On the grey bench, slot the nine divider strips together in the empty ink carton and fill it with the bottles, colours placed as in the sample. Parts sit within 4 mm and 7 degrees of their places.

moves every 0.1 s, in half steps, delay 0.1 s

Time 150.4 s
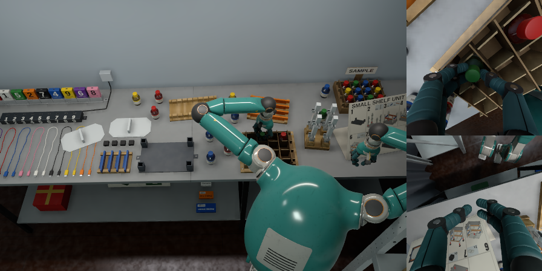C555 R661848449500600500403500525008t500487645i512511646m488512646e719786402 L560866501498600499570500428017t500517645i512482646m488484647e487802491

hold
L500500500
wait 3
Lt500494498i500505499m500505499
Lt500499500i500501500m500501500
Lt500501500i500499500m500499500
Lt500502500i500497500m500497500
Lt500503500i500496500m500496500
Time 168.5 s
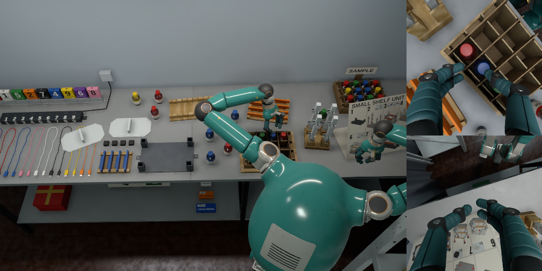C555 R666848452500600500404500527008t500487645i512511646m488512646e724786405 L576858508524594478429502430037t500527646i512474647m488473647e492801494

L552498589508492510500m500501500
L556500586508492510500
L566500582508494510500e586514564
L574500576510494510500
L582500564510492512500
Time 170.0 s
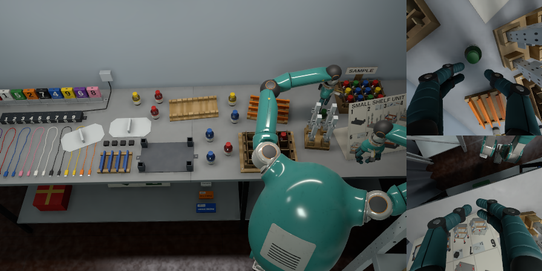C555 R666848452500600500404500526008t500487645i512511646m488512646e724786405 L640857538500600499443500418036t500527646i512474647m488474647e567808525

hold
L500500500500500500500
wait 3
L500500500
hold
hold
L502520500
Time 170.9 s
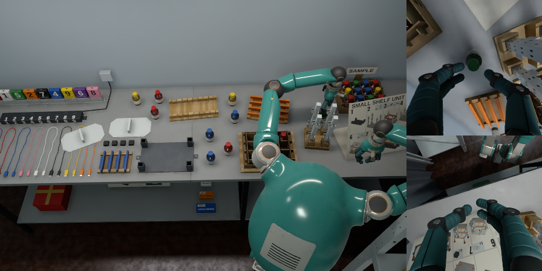C555 R666848452500600500404500526008t500487645i512511646m488512646e724786405 L643857536500600500443500418036t500527646i512474647m488474647e570808525

L504538500
L502542500
L502534500
L500522500
hold
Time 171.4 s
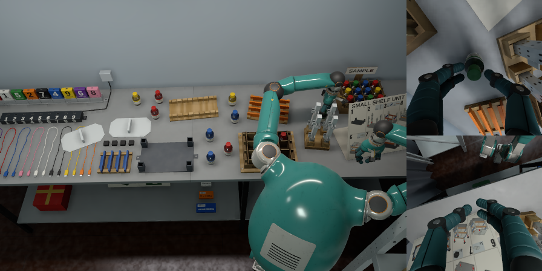C555 R666848452500600500404500526008t500487645i512511646m488512646e724786405 L644865536500600500443500418036t500527646i512474647m488474647e570812525

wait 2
Lt500494500i500505500m500505500
hold
Lt500494500i500505500m500505500
Lt500494500i500505500m500506500
Lt500494500i500505500m500505500
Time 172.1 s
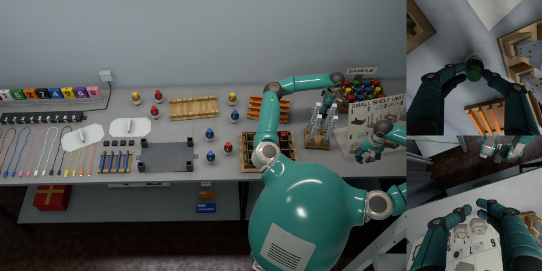C555 R666848452500600500404500526008t500487645i512511646m488512646e724786405 L644866536500600500443500418026t500522646i512479647m488478647e570812526

Lt500499500i500505500m500505500
Li500505500m500502500
Lt500496498i500501499m500502499
Lt500490497i500503499m500504498
Lt500486495i500505497m500507497
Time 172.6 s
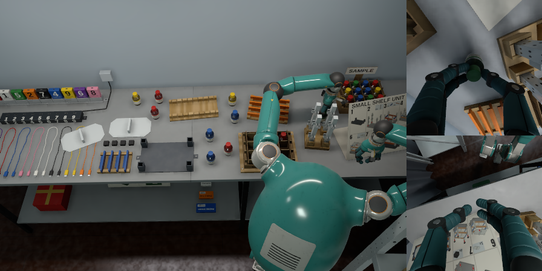C555 R666848452500600500404500526008t500487645i512511646m488512646e724786405 L644866536500600500443500418020t500520646i512483647m488482647e570812526

R504492506 Li500508497m500509497
R511480520
R521464537 L500488500
R531452551 L500468500
R534442559 L500442502
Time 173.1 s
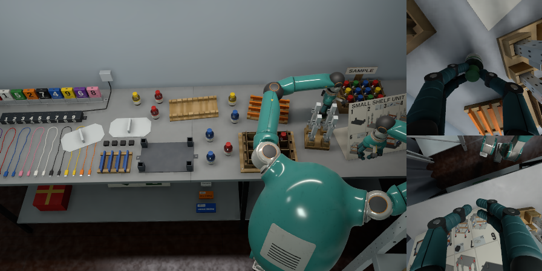C555 R669844456500600500404500527008t500487645i512511646m488512646e723786405 L644865536500600500443500418017t500517645i512483646m488482647e570812526

R536438563e483482524 L496420500
R538436565 L478414499
R538436565 L452420503500496500500
R536436565 L428440502498492500500
R536434565 L410464504500486500500
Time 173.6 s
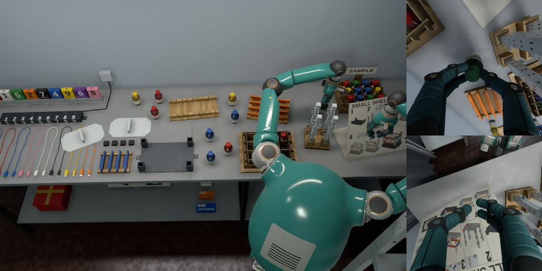C555 R679826474500600499404500526008t500487645i512511646m488512646e719782413 L638845536500600500444500417017t500517645i512483646m488482647e566803524

R536438563e467480541 L402484505500482500500e404488499
R533446557 L400496505498480500500e404494495
R527456545 L398498503498478500500e402498489
R519470531 L398498503500478500500e404500483
R510482516 L404498503500482502500e413498478
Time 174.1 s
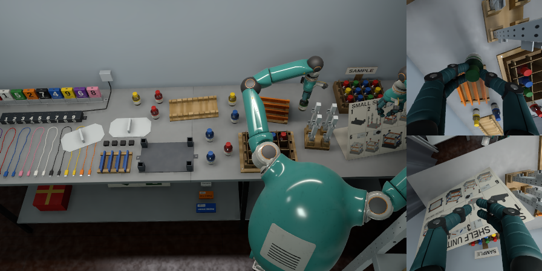C555 R688811490500600499404500526008t500487645i512511646m488512646e710778424 L611841537501600500459500409017t500517645i512483646m488482647e540800523

R504494506 L414500504498484502500
L432498502498488500500
L452498503500492500500
L474500501
hold
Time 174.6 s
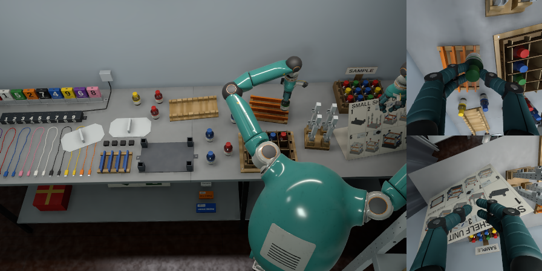C555 R690808492500600500404500526008t500487645i512511646m488512646e708778426 L590840538501600500472500404017t500517645i512483646m488482647e521801517

L500500500
hold
hold
B497501500
L500498500 B489506500
B477512500
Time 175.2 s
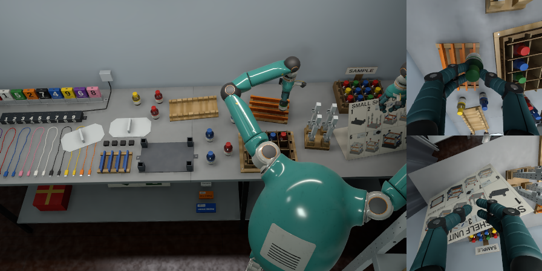C555 R690809492500600500404500526008t500487645i512511646m488512646e708778425 L589841538500600500472500404017t500517645i512483646m488482647e520801517

B465517500
B456522500
B450525499
B446527499
B446527500
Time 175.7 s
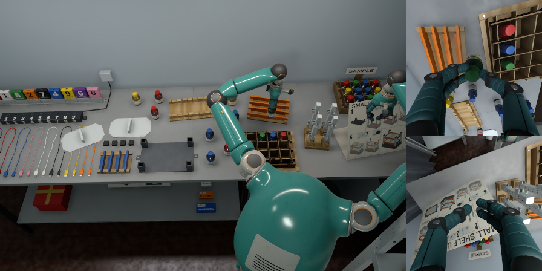C555 R671808480500600500404500526008t500487645i512511646m488512646e689778413 L570840526500600500472500404017t500517645i512483646m488482647e501801505

B449525500
B455522499
B463518499
B473514500
B485508500
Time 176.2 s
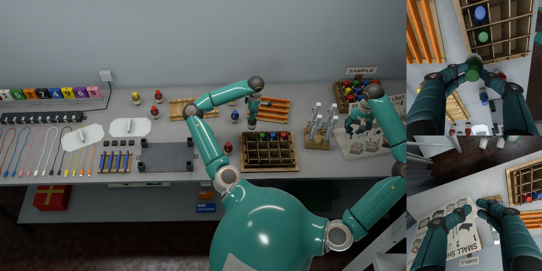C555 R645808463500600500404500527008t500487645i512511646m488512646e664778397 L545840510501600500472501404017t500517645i512483646m488482647e476801489

B495503499
B498503495
B496508488
B491514480
B487520473
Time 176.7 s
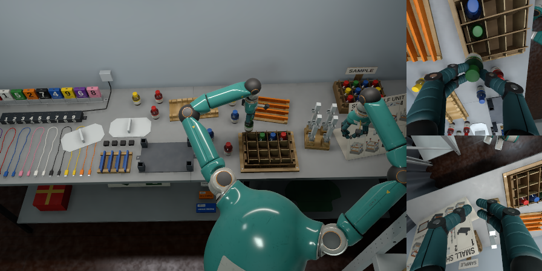C555 R643809460500600500404500528008t500487645i512511646m488512646e659778393 L543841508500600500470500405017t500517645i512483646m488482647e473801488

B484525467
B482528462
B481531458
B479534454
Lt500490497i500509497m500510497 B478536452
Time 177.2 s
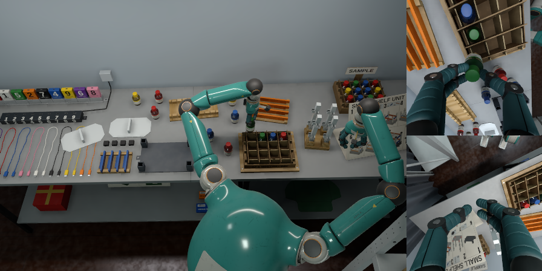C555 R637808446500600500409500541008t500487645i512511646m488512646e645778378 L545840507500600500458500409017t500517645i512483646m488482647e473801497

B478536450
B478537450
B478536450
B479535452
B480533455
